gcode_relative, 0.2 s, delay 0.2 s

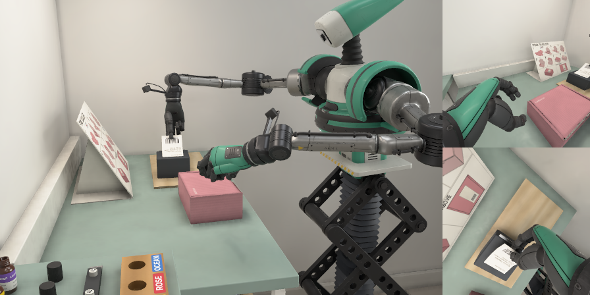R 584 -336 995, 3 71 -70, -3 -70 -71, 0, tips 15 41 123, 23 53 125, 6 52 124, -10 40 63, -21 39 57. L 504 250 1031, 9 -65 -76, -96 15 -24, 40, tips 16 -19 124, 24 -74 125, 6 -74 125, -10 -40 66, -22 -39 60. Base. Camera 685 1295 1377, -17 -95 -25, -98 18 -1

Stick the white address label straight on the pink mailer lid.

T1 G91 G1 X0.0 Y12.0 Z26.3
T1 M100 (ring) 0.1 -0.1 -1.4
T2 G91 G1 X0.0 Y0.0 Z0.0 A0.0 B0.0 C0.0 S39.8
